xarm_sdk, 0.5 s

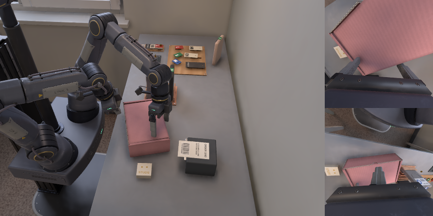R 320 -44 145, 17 28 -94, -39 90 20, 0. L 487 -33 75, 4 -22 -97, 27 94 -20, 109. Base. Camera 612 -760 876, -11 72 -69, 99 16 0
right.set_servo_cartesian([319.5, -43.7, 144.9, 167.9, 15.1, -159.5])
right.set_gripper_position(0)
left.set_servo_cartesian([486.8, -32.8, 75.3, -168.4, 5.7, 164.9])
left.set_gripper_position(846)
base.move(0.0, 0.0, 0.0)

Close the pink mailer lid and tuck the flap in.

right.set_servo_cartesian([351.5, -66.7, 141.6, 176.9, 17.8, -149.0])
right.set_gripper_position(201)
left.set_servo_cartesian([485.5, -29.8, 96.3, -169.3, 6.0, 163.9])
left.set_gripper_position(847)
base.move(-0.1, 0.1, 0.0)
